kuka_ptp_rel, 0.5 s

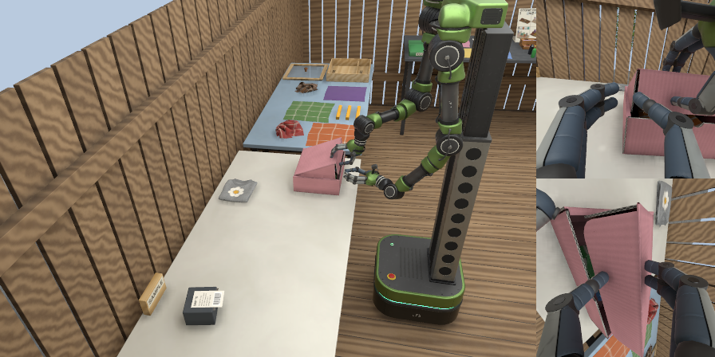R joints -44 2 89 -6 -85 44, 483 51 163, 75 0 -66, 66 0 75, 48, tips 0 -32 145, 12 33 146, -12 33 146. L joints -1 -17 57 136 -67 -69, 421 148 148, 99 0 15, 0 -100 1, 19, tips 0 19 145, 12 -17 147, -12 -18 146. Torso joints 828. Base. Camera 305 1863 1299, 24 -79 -56, -97 -24 -7

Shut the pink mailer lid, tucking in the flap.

R: PTP_REL {A1 -0.89, A2 -0.57, A3 -2.66, A4 -1.08, A5 4.02, A6 1.47}
R: GRIP(32.4)
L: GRIP(19.6)
